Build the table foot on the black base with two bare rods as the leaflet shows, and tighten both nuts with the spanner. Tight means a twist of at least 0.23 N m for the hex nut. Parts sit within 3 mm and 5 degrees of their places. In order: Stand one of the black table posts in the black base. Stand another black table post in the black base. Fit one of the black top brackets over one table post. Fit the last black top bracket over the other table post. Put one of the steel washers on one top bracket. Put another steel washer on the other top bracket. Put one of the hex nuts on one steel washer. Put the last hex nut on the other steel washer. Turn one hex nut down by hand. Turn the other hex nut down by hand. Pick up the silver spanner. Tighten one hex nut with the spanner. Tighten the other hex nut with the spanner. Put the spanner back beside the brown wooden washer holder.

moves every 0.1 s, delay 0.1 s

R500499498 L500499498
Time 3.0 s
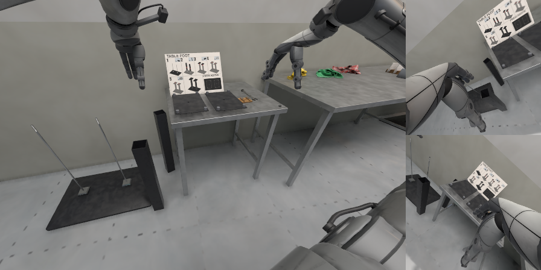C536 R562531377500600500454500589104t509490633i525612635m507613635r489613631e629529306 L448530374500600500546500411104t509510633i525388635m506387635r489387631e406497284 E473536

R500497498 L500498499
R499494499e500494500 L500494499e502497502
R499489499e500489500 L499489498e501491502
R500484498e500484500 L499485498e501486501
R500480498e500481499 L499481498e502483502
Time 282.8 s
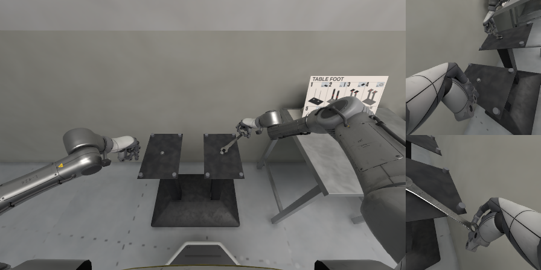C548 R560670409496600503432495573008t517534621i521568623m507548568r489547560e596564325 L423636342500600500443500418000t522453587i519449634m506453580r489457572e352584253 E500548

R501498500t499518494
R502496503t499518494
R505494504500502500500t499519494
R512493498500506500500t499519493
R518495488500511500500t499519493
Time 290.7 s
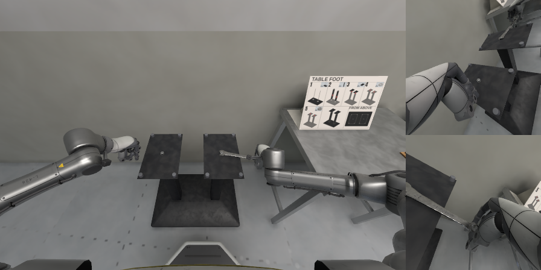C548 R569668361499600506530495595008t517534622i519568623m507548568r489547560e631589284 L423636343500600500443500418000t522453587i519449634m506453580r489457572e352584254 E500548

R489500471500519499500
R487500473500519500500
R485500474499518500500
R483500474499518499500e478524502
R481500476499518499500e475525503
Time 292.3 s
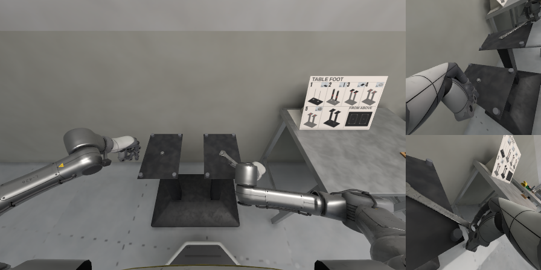C548 R557668337503600504577495564008t517534622i519568623m507548568r489547560e615611280 L423636343500600500443500418000t522453587i519449634m506453580r489457572e352584254 E500548

R519497499500495500500
R524497506501491500500e525477495
R527498517501486500500
R527498527500481500500t505519494
R524499534500478500500t505519494
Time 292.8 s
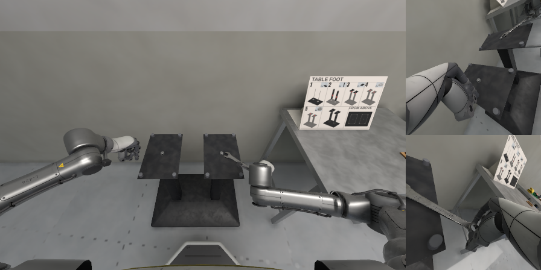C548 R567667340503600505567494574008t517534622i519568623m507548568r489547560e626602277 L423636343500600500443500418000t522453587i519449634m506453580r489457572e352584254 E500548

R520499537500477501500t505519494e517469506
R516498539500478501500t505519493e512472509
R512498540501478501500t505519493e507477511
R508498541501477501500t505519493e503481513
R506498542501477501500t505519494e499484516
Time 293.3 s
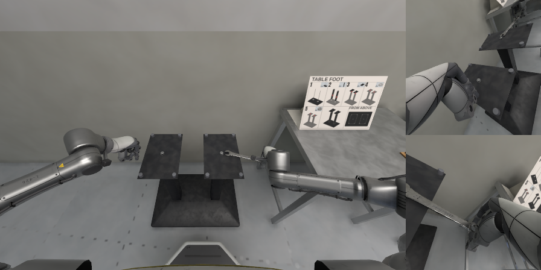C548 R577668360501600505532495595008t517534622i519568623m507548568r489547560e634587281 L423637343500600500443500418000t522453587i519449634m506453580r489457572e352584254 E500548

R502498542501478501500t505519494e494486521
R498498541501478501500t505519493
R495497538501480501500t506519493
R494498531501483501500t506519493
R496498518501490500500t506519493
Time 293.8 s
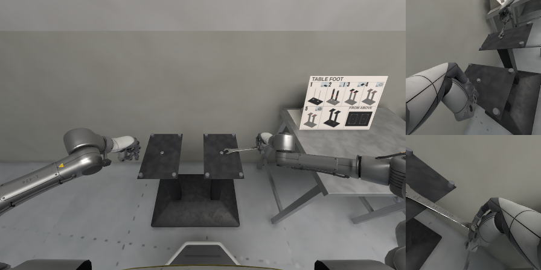C548 R577667382498600504491495600008t517534622i519568623m507548568r489547560e630579292 L423636342500600500443500418000t522453587i519449634m506453580r489457572e352584254 E500548

R499498506t506519493
R500498500t506519493
Rt506519494
Rt506519494
R499503499t506519494
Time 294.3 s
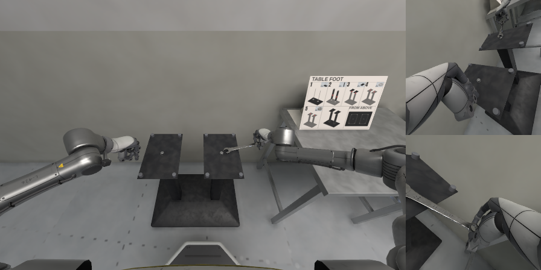C548 R576667387498600505482495598008t517534622i519568623m507548568r489547560e628578295 L423636342500600500443500418000t522453587i519449634m506453580r489457572e352584254 E500548

R498507498t506519493
R496508497t506519493
R495505497t506519493
R496502497t506519493
Rt506519493
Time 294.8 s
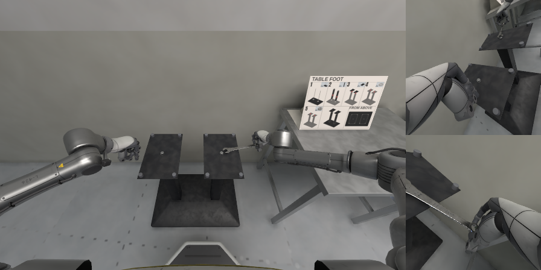C548 R575670387498600505483495598008t517534622i519568623m507548568r489547560e627581295 L423636342500600500443500418000t522453587i519449634m506453580r489457572e352584254 E500548

Rt506519493
Rt506519494
Rt506519494
R496499505500496500500t506519494
R491499511500491500500t507519493
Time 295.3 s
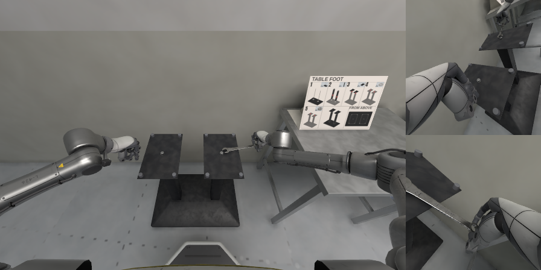C548 R574671386498600505482495598008t517534622i519568623m507548568r489547560e627581295 L423636342500600500443500418000t522453587i519449634m506453580r489457572e352584254 E500548

R491499511500492500500t507519493
R495498506500495500500t507519493
R498498499501499500500t507519493
R500499495t507519493
R501500491500503500500t507519493
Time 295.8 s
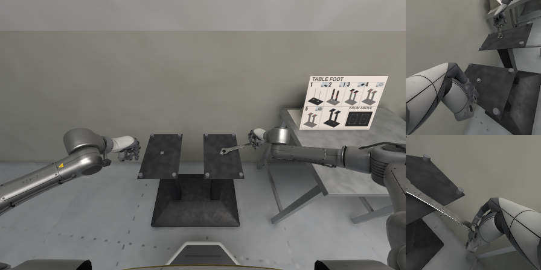C548 R571670390497600505473494596008t517534622i519568623m507548568r489547560e624579299 L423636342500600500443500418000t522453587i519449634m506453580r489457572e352584253 E500548

R501499489500505500500t507519494
R502499488500506500500t507519494
R503499489500506500500t507519493e503503495
R502500491500505500500t507519493
R500500494500503500500t507519493
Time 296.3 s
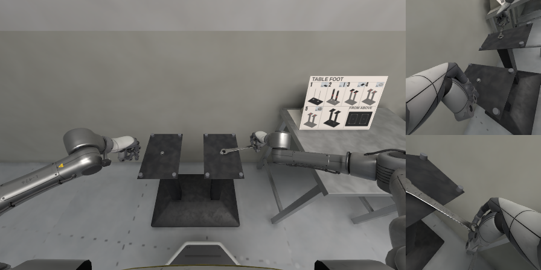C548 R572670385497600505482494598008t517534622i519568623m507548568r489547560e627581295 L423636342500600500443500418000t522453587i519449634m506453580r489457572e352584254 E500548

R498499500500500500500t507519493
R497498505500496500500t507519494
R497499505t507519494
Rt507519493
R500499499t508519493
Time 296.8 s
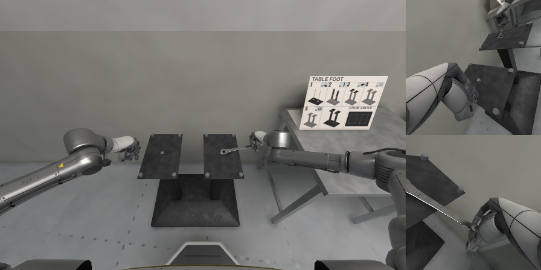C548 R571670386497600505480495598008t517534622i519568623m507548568r489547560e627581296 L423636342500600500443500418000t522453587i519449634m506453580r489457572e352584254 E500548

Rt508519493
Rt508519493
R499499500500499500500t508519493
R498500501t508519493
R498499497500501500500t508519494
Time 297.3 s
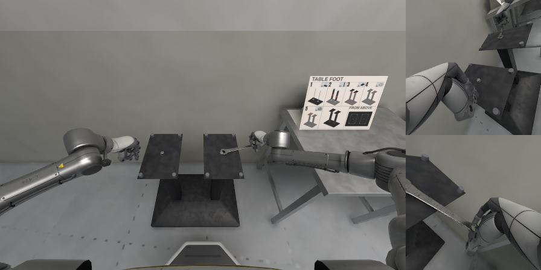C548 R571670386497600505479495598008t517534622i519568623m507548568r489547560e626581296 L423636342500600500443500418000t522453587i519449634m506453580r489457572e352584254 E500548

R498498492500503500500t508519494
R498497494t508519493
R497497500501499500500t508519493
R495497501t508519493
R496497498500500500500t508519493
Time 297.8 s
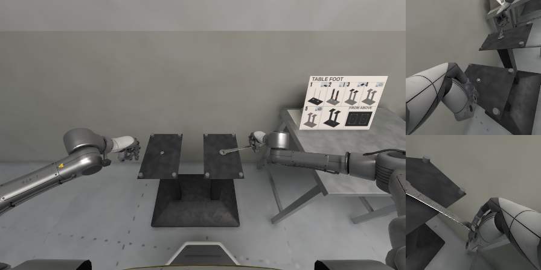C548 R569669385497600506480494598008t517534622i519568623m507548568r489547560e627581295 L423636342500600500443500418000t522453587i519449634m506453580r489457572e352584254 E500548

R498497496t508519493
Rt508519493
Rt508519493
Rt508519493
R500499499t508519494
R502498491500505500500t508519494
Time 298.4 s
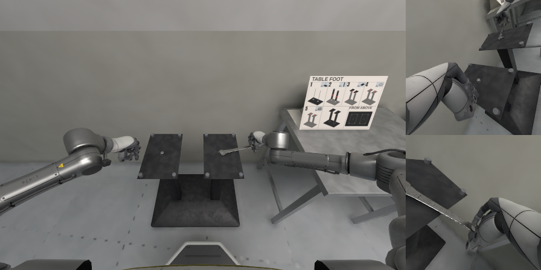C548 R568669384497600505481494598008t517534622i519568623m507548568r489547560e627581295 L423636342500600500443500418000t522453587i519449634m506453580r489457572e352584254 E500548

R504498480500512500500t508519493
R504498473500516500500t509519493
R503499471500517500500t509518493e505510486
R501499471500518499500t509518494e503510488
R499499471500518499500t509518494e500512489
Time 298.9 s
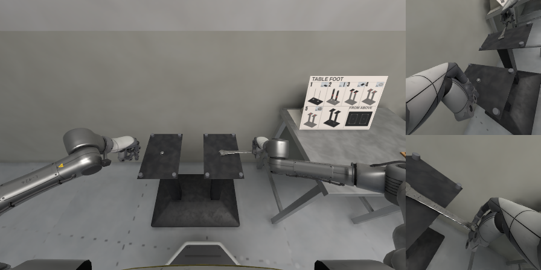C548 R570668373498600506505494600008t517534622i519568623m507548568r489547560e630585288 L423636342500600500443500418000t522453587i519449634m506453580r489457572e352584254 E500548

R497500471500517500500t509518494e498514490
R495500471500517500500t509518494e496515492
R494500472500517499500t509518494
R493500475500516499500t509518494
R495499483500510500500t509518494
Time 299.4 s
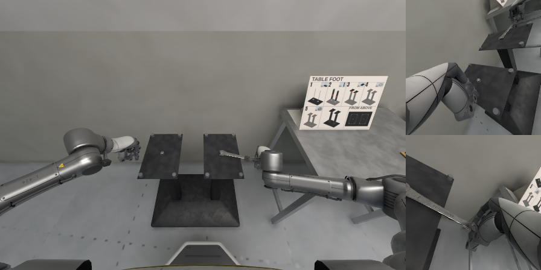C548 R568668358500600506536494593008t517534622i519569624m507548568r489547560e630592282 L423636342500600500443500418000t522453587i519449634m506453580r489457572e352584254 E500548

R498499492499504500500t509518494
Rt509518494
Rt509518494
R500499498t509518494
R497499493500504500500t509518494
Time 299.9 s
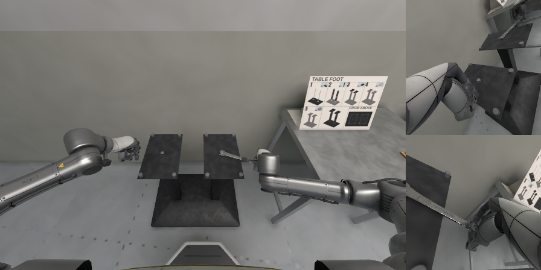C548 R568668355500600506542495591008t517534622i520568624m507548568r489547560e629595281 L423637342500600500443500418000t522453587i519449634m506453580r489457572e352584254 E500548

R494500486500509500500t509518494
R491500481500512499500t509518494
R489499479500514499500t509518494e487517500
R489499481501513500500t509518494e486516501
R489500483500512500500t510518494
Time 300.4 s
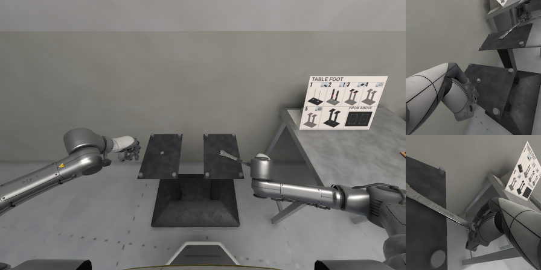C548 R564668347502600506558494581008t517535622i519569624m507548568r489547560e625601280 L423636343500600500443500418000t522453587i519449634m506453580r489457572e352584254 E500548

R493500489500508500500t510518493
R497499495t510518493
Rt510518494
Rt510518494
Rt510518494
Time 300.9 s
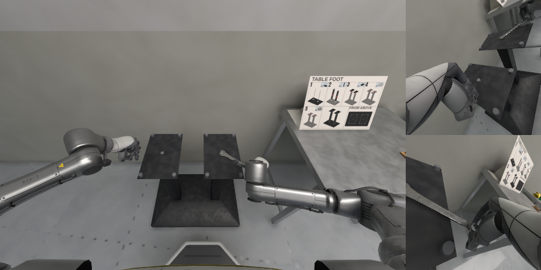C548 R561668344502600506565494576008t517535622i520569624m507548568r489547560e621605280 L423636343500600500443500418000t522453587i519449634m506453580r489457572e352584254 E500548

R495499494500505499500t510518494
R489499487500510499500t510518494
R486500483500513500500t510518494
R485500484500513500500t510518493
R490500489500508500500t510518493
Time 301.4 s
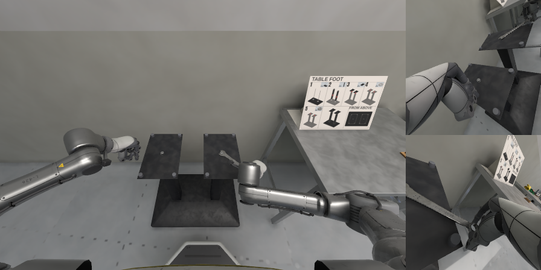C548 R557668339503600505575494566008t517535622i519569624m507548568r489547560e616611279 L423636343500600500443500418000t522453587i519449634m506453580r489457572e352584254 E500548

R496499495t510518494
Rt510517494
R499499499500501500500t510517494
Rt510518494
Rt510518494
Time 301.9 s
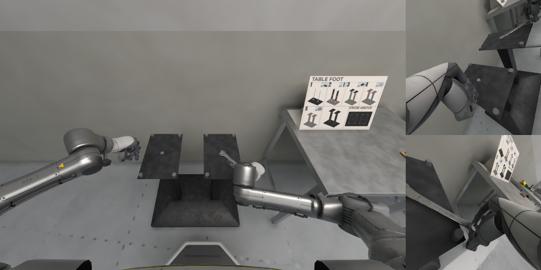C548 R556668337503600505579494562008t517535622i519569624m507548568r489547560e612614279 L423636343500600500443500418000t522453587i519449634m506453580r489457572e352584254 E500548

R503499500500498500500t510518494
R506498502500496500500t510518493e509491502
R510497499t510518493e511490500
R514497495501499500500t510518493
R518490498500495500500t510518493
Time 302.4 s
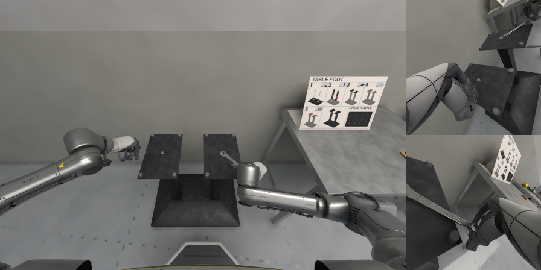C548 R559668337503600505576494564008t517535622i520569624m507548568r489547560e616612279 L423637343500600500443500418000t522453587i519449634m506453580r489457572e352584254 E500548

R521481507499490499500t510518493i502481490
R520474518499486499500t510518494
R518471526499482500500t510518494i503482491e526461510
R512473531499480500500t510518494e523460512
R507478532500479500500t510518493
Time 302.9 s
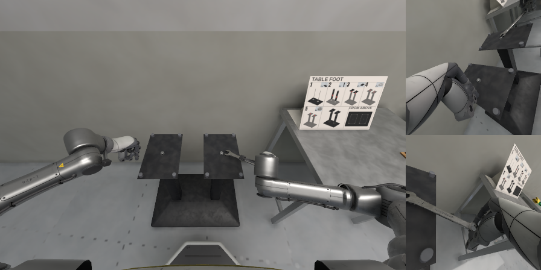C548 R568656346503600505558494581008t517535622i518569623m507548568r489547560e628598279 L423636343500600500443500418000t522453587i519449634m506453580r489457572e352584254 E500548

R504481532500479501500t510518494
R504483532500479501500t510518494i503481491
R503483532501479501500t510518494
R502484532501479501500t510518494e507474509
R500484531501479501500t510518493e504475511
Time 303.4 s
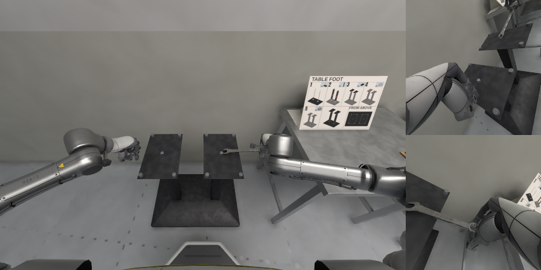C548 R570648363502600505523495597008t517535622i518569624m507548568r489547560e634582284 L423636343500600500443500418000t522453587i519449634m506453580r489457572e352584254 E500548

R497484529501479501500t510518493
R492484526501480501500t510518493
R486485524501480501500t510518494
R483486523500479501500t510518494
R482486523500479501500t510518494
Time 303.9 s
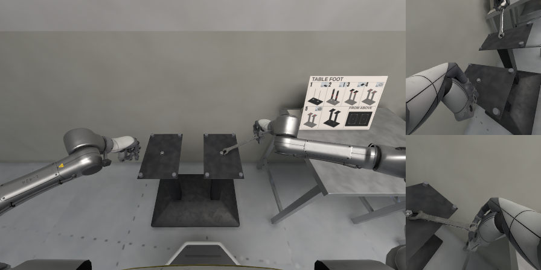C548 R565640378500600505484495599008t517535622i518569624m507548568r489547560e634571291 L423636342500600500443500418000t522453587i519449634m506453580r489457572e352584254 E500548

R482486523500479501500t510518494
R481487522500480501500t510518493
R480486518501480501500t510518493e486476524
R478485512501479500500t510518493e486474522
R476485507500479500500t510518494e484474522
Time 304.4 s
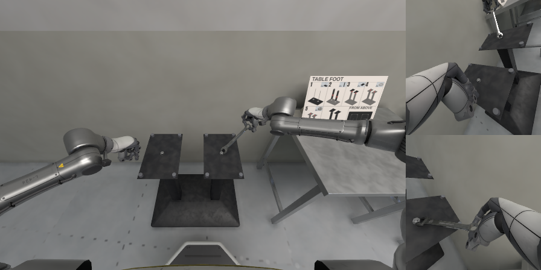C548 R555633390497600505448495585008t517535622i518569624m507548568r489547560e629560302 L423636342500600500443500418000t522453587i519449634m506453580r489457572e352584253 E500548

R475486503500480501500t510518494e483474521
R475486501500480500500t510518494e482474520
R475487501500479500500t510518493
R475488498499479500500t510518493
R477489494499480500500t510518493
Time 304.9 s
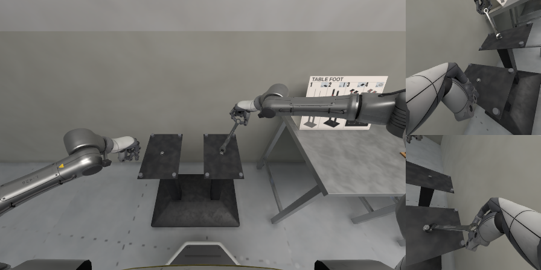C548 R541627392495600504419494559008t517535622i518569623m507548568r489547560e620547313 L423637342500600500443500418000t522453587i519449634m506453580r489457572e352584253 E500548

R478489490500479500500t510518494
R480490487500479500500t510518494
R482484484499480500500t510518494
R485475482499480500500t510518493
R496468477500484500500t510518493
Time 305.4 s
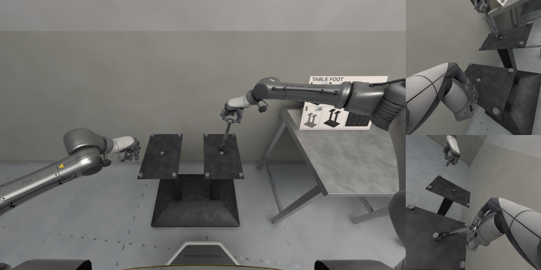C548 R530620386494600502403494524008t517535622i518569624m507548568r489547560e614546317 L423637342500600500443500418000t522453587i519449634m506453580r489457572e352584253 E500548

R509466471499490500500t510518493
R522471466499495500500t510518493e524481480
R530477465t510518493e529482473
R533481465t510518493e529484470
R533482465t510518493
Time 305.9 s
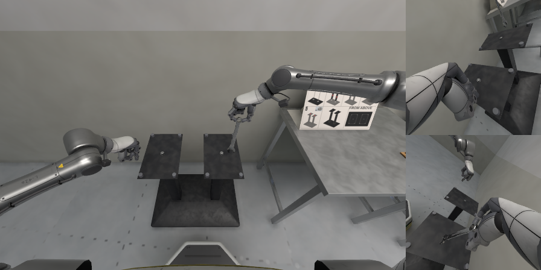C548 R538605369494600501401494511008t517535622i518569624m507548568r489547560e624538309 L423636342500600500443500418000t522453587i519449634m506453580r489457572e352584253 E500548

R531483468t510518493
R526485473t510518493
R516491483t510518493
R507497493t510518493
Rt510518493
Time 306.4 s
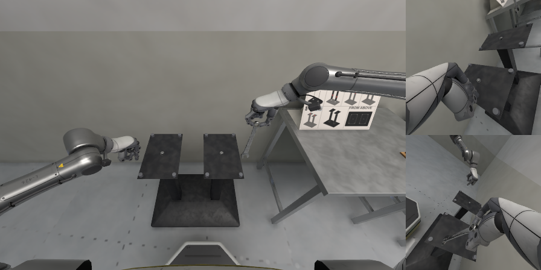C548 R551599357494600501401494511008t517535622i518569624m507548568r489547560e636531293 L423636343500600500443500418000t522453587i519449634m506453580r489457572e352584254 E500548

Rt510518493
Rt510518493
Rt510518493 B500498500
Rt510518493 B500494500
Rt510518493 B500489501
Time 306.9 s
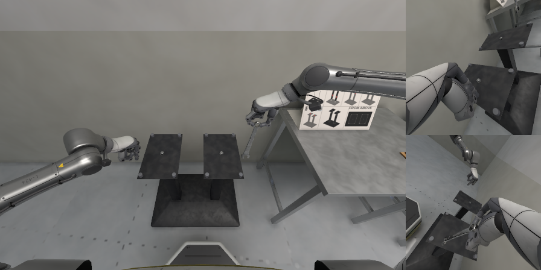C548 R551599357494600500401494511008t517535622i518569624m507548568r489547560e636531293 L423636342500600500443500418000t522453587i519449634m506453580r489457572e352584254 E500548

R502499499t510518493 B500485501
Rt510518493 B500480501
Rt510518493 B500475501
Rt510518493 B500470501
Rt510518493 B500465501
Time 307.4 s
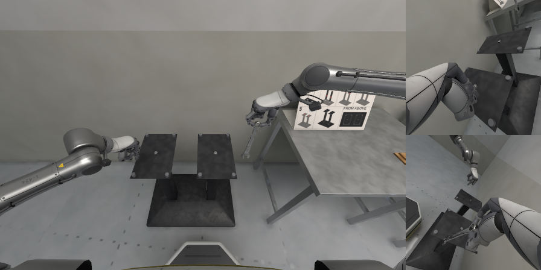C548 R551599357495600500401495511008t517535622i518569624m507548568r489547560e635531293 L423636342500600500443500418000t522453587i519449634m506453580r489457572e351584254 E500548

Rt510518493 B500461501
Rt510518493 B500457501
Rt510518493 B500453501
Rt510518493 B500449502
Rt510518493 B500446502
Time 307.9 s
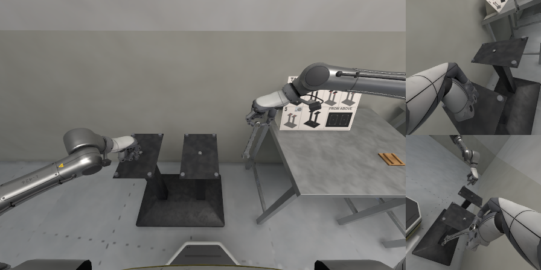C548 R551599357495600500401495511008t517535622i518569624m507548568r489547560e634531293 L423636342500600500443500418000t522453587i519449634m506453580r489457572e350584254 E500548

Rt510518493 B500443502
Rt510518493 B500439502
Rt510518493 B500436502
Rt510518493 B500434502
Rt510518493 B500432503
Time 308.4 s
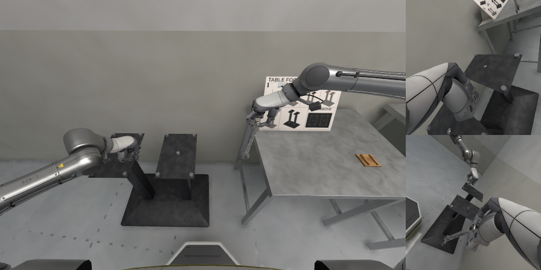C548 R551599357494600500401494511008t517535622i518569624m507548568r489547560e633531293 L423636342500600500443500418000t522453587i519449634m506453580r489457572e349584254 E500548

Rt510518493 B500430503
Rt510518493 B500428502
Rt510518493 B500427502
Rt510518493 B500426503
Rt510518493 B500425503
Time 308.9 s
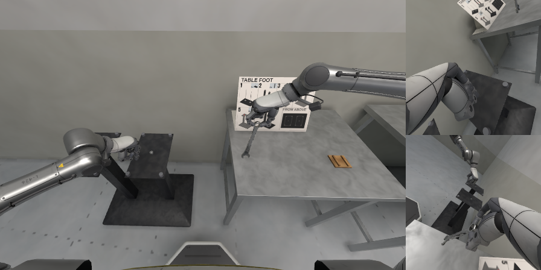C548 R551599357494600500401494511008t517535622i518569624m507548568r489547560e632531293 L423636342500600500443500418000t522453587i519449634m506453580r489457572e348584254 E500548

Rt510518493 B500425503
Rt510518493 B500426502
Rt510518493 B499425502
Rt510518493 B499426503
Rt510518493 B500427503
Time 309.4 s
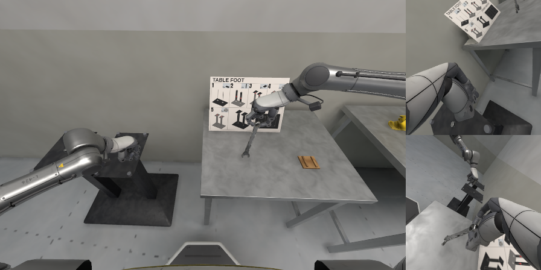C548 R551599357494600500401494511008t517535622i518569624m507548568r489547560e632531293 L423636342500600500443500418000t522453587i519449634m506453580r489457572e348584254 E500548

Rt510518493 B500427502
Rt510518493 B500430502
Rt510518493 B500432503
Rt510518493 B500434502
Rt510518493 B500436502
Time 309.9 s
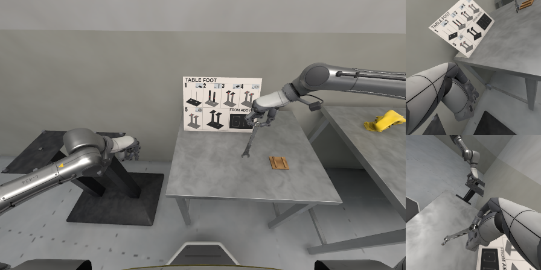C548 R551599357494600500401494511008t517535622i518569624m507548568r489547560e632531293 L423636342500600500443500418000t522453587i519449634m506453580r489457572e348584254 E500548

Rt510518493 B500439502
Rt510518493 B500442502
Rt510518493 B500445502
Rt510518493 B500449502
Rt510518493 B500453502
